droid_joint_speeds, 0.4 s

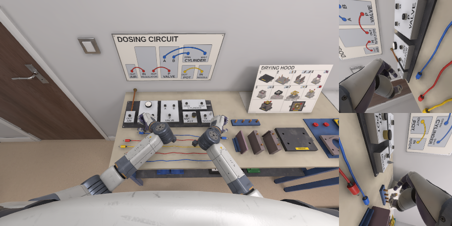R joints -2 15 -25 99 -51 -68 17, 499 -300 91, 15 -80 -59, 99 11 10, 13, tips 15 27 124, 16 67 125, 6 43 74, -10 40 66, -21 39 59. L joints 14 7 -47 89 -45 -90 22, 502 160 92, 5 78 -63, -100 6 0, 14, tips 15 -27 124, 15 -67 126, 6 -43 75, -10 -40 66, -22 -39 60. Torso joints 894. Base. Head 0 55. Camera 122 0 754, 57 0 -82, 0 -100 0

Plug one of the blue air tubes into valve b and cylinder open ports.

[0.02, -0.02, 0.00, -0.06, 0.18, -0.31, 0.05, 0.86, 0.000, 0.000, 0.000, 0.000, 0.000, 0.000, 0.000, 0.000, 0.000, 0.000, 0.000, 0.000, 0.000, 0.000, 0.000, 0.00, 0.00, 0.00, 0.00, 0.00, 0.00, 0.00, 0.85, 0.000, 0.000, 0.000, 0.000, 0.000, 0.000, 0.000, 0.000, 0.000, 0.000, 0.000, 0.000, 0.000, 0.000, 0.000, 0.001, 0.000, 0.000, 0.000, 0.00, 0.00]
